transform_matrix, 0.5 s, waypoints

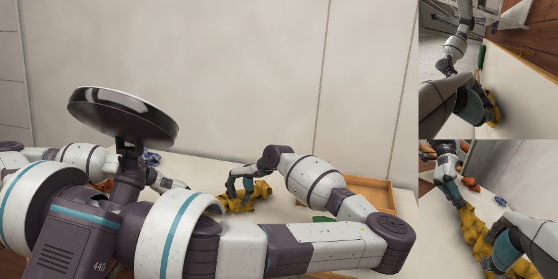R 730 -92 861, 6 15 -99, 37 92 16, 36, tips 21 30 153, 30 86 155, 6 86 155. L 621 75 856, 72 -5 -69, -3 99 -10, 0, tips 21 -44 154, 29 -64 155, 5 -63 154. Base. Camera -501 -500 1487, 88 38 -30, 40 -91 3
right matrix: -0.929 0.366 0.056 0.730 0.371 0.916 0.153 -0.092 0.005 0.163 -0.987 0.861; gripper: 0.036; thumb: 0.021 0.030 0.153; index: 0.030 0.086 0.155; middle: 0.006 0.086 0.155
left matrix: -0.694 -0.032 0.719 0.621 -0.094 0.994 -0.046 0.075 -0.713 -0.100 -0.694 0.856; gripper: 0.000; thumb: 0.021 -0.044 0.154; index: 0.029 -0.064 0.155; middle: 0.005 -0.063 0.154
base: 0.000 0.000 0.000

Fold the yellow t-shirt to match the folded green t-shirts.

right matrix: -0.929 0.365 0.057 0.729 0.370 0.916 0.156 -0.090 0.005 0.166 -0.986 0.827; gripper: 0.035; thumb: 0.021 0.030 0.152; index: 0.030 0.085 0.154; middle: 0.006 0.085 0.154
left matrix: -0.695 -0.033 0.718 0.621 -0.096 0.994 -0.048 0.075 -0.713 -0.102 -0.694 0.856; thumb: 0.023 -0.067 0.146; index: 0.029 -0.047 0.149; middle: 0.006 -0.057 0.152
base: -0.001 0.000 0.000
